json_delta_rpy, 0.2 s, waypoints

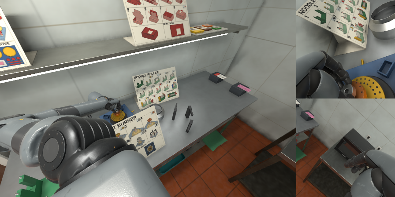R 510 -330 586, 0 0 -100, 100 0 0, 96, tips 17 -13 122, 29 106 123, 6 107 125, -18 107 121. L 234 669 121, 0 1 -100, -91 -42 0, 18, tips 17 -28 123, 25 -62 125, 6 -63 124, -14 -43 56. Base. Head 54 43. Camera 98 67 768, 43 60 -68, 81 -58 0

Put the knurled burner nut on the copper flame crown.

{"right": {"position": {"x": 0.1, "y": 0.4, "z": 0.1}, "thumb": {"thumb_x": 0.0, "thumb_y": 0.1, "thumb_z": 0.0}}, "left": {"position": {"x": -0.1, "y": 0.0, "z": -1.1}, "rotation": {"roll": -0.1, "pitch": 0.7, "yaw": -3.5}, "grip": 0.03, "thumb": {"thumb_x": 7.2, "thumb_y": -42.2, "thumb_z": -21.2}, "index": {"index_x": -1.9, "index_y": 24.3, "index_z": -10.8}, "middle": {"middle_x": 0.0, "middle_y": 20.7, "middle_z": -10.2}, "ring": {"ring_x": 0.1, "ring_y": 0.2, "ring_z": 0.2}}}
